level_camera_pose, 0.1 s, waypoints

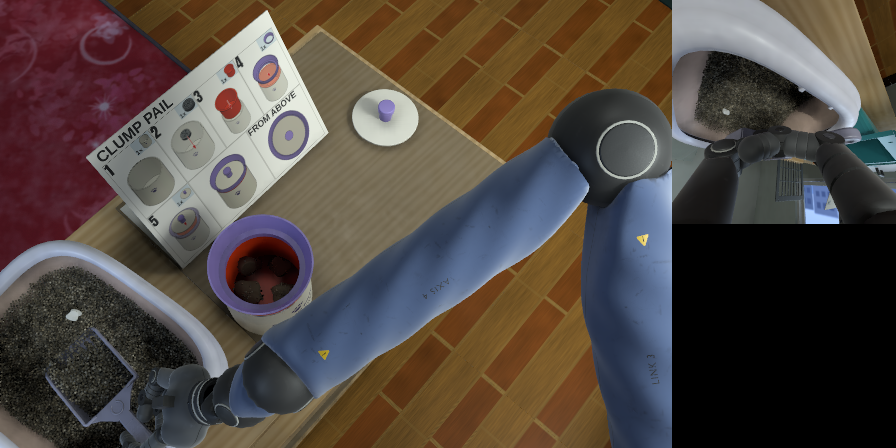R -293 990 115, -68 73 0, 0 0 -100, 0, tips 0 1 162, 15 -26 119, -15 34 179. Base. Camera 1173, 0 92 40, 100 0 0
R427747279432573500500500400000t500500500i500500500m500500500 B500500500

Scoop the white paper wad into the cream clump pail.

R424747275431573501499500400000t500502500i500501501m500483495
